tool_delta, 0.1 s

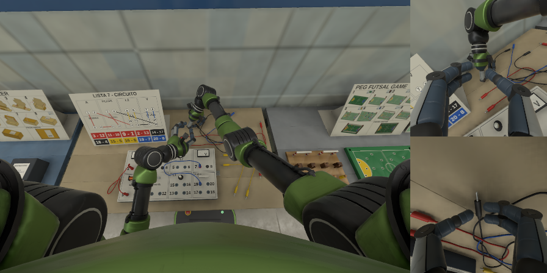R -48 811 506, 0 100 0, 77 0 64, 15, tips 0 -17 129, 12 16 131, -12 16 131. L -82 608 363, 23 33 92, 78 50 -38, 23, tips 0 21 145, 12 -19 146, -12 -19 147. Base. Head 0 62. Camera 825, 0 88 47, 100 0 0

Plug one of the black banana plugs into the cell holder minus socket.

R503501519500500503491t500505500i500495500m500495500 L500500500500500500501t500500500i500500500m500500500 B500500500
